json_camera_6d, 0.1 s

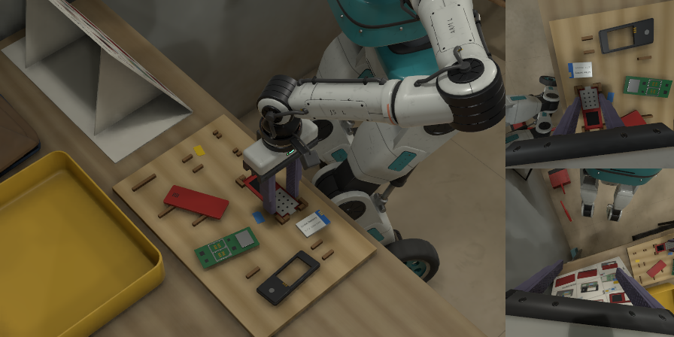R -155 -444 1549, 3 61 79, 24 76 -60, 128. L 51 52 1515, 3 62 79, -76 53 -38, 44. Camera 2041, -3 -61 -79
{"right": {"position": [-0.155, -0.444, 1.549], "rotation": [0.970, -0.207, 0.128, 0.241, 0.763, -0.600], "gripper": 0.128}, "left": {"position": [0.051, 0.052, 1.515], "rotation": [0.651, 0.586, -0.482, -0.758, 0.526, -0.385], "gripper": 0.044}}

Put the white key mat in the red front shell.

{"right": {"position": [-0.155, -0.444, 1.548], "rotation": [0.970, -0.207, 0.128, 0.242, 0.763, -0.600], "gripper": 0.128}, "left": {"position": [0.051, 0.051, 1.514], "rotation": [0.651, 0.586, -0.482, -0.758, 0.526, -0.385], "gripper": 0.044}}
